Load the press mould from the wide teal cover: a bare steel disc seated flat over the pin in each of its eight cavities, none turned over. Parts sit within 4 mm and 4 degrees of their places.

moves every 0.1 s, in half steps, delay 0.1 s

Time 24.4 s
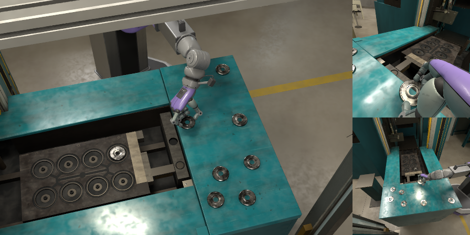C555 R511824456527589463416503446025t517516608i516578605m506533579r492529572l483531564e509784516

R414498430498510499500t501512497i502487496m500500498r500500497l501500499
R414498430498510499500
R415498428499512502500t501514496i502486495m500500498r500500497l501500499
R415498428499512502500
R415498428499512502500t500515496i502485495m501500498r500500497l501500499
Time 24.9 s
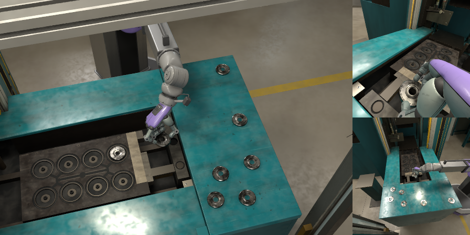C555 R489824438523589461411503454025t518516608i516578605m506533576r492529569l483531562e494784497

R414500430498510499500t500516495i502484494m501500498r500500497
R417504429498510499500
R416514431499510502500t500517495i503482494m500499498r500500497l501500499
R419526433499510502500
R432544443499510502500t500519494i503481493m500500498r499500497l500500499
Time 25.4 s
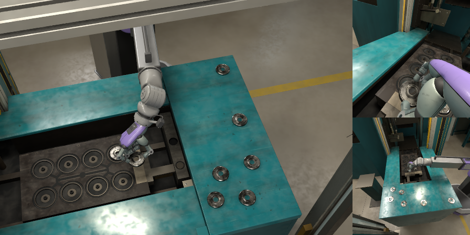C555 R467827419520589459407503462024t518516608i516578605m507533574r492529567l483531560e478786478

R448554458
R467552473t500520493i503480491m500500498r499500497l501500499
R482538487498502499500
R492520498t501521493i504479491m500500498r500500497l501500499
hold
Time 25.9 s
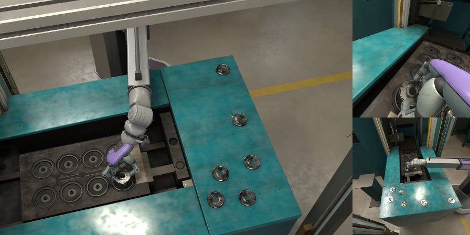C555 R459838412519589458406503465024t518516609i516578605m507533571r492529565l483530558e472796471

hold
hold
hold
R502496501
R503496502
hold
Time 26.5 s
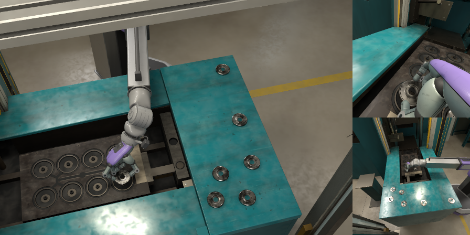C555 R459838412518589458406503465024t518516609i517578605m507533570r492529564l483530557e473796471

hold
hold
R499506502
R497514501
R497520501
R497520501
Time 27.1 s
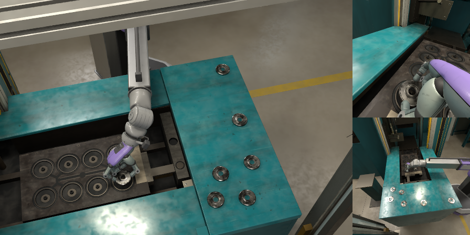C555 R459841412518589458406503465024t518516609i517578605m507533570r492529564l483530557e473798471

R499518502
R499514502
R501510503
R499506502
R499502502
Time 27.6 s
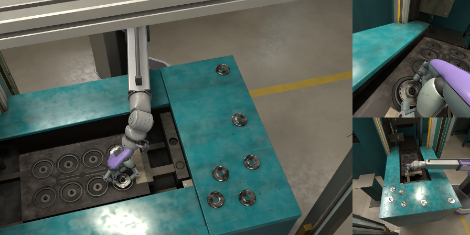C555 R459845412518589458406503465024t518516609i517578605m507533570r492529564l483530557e472802471

hold
hold
R501496503t499511497i501489497r500500499
R500492504t499500500i500501500r500499500l500499500
R498482508t500499500r499500500l499500500
R497472510t500498501r500501500l500501500
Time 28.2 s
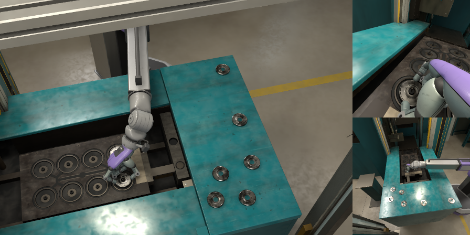C555 R459844413519589458406503465025t518516609i517578605m507533570r492528564l482530557e472801472

R503456511t499497501i499503502m500500503r500501502l501500502
R513442513500498500500t498495504i499506507m500501508r500500505l501500506
R531426518500496500500t498492509i499508512m499502509r499501510l500501509
R548420529500492500500t498491511i499509513m499503509l500502506
R567430540500490500500t500492508i500507509m499502508r500502506l500501503
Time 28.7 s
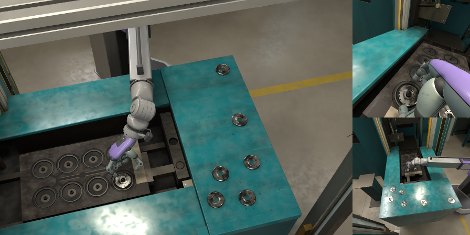C555 R464829417520589458407503463040t516507618i515588618m506535580r491530574l482531565e476788476

R581448548502488501500t501496504i500504504m500501506r500501503l500501502
R588468552502488501500t501498501i500502500m500501504r500501503l500501505
R593484555500488500500l500501505
R594492556500488500500t500499500
R594496556500488500500t498500500
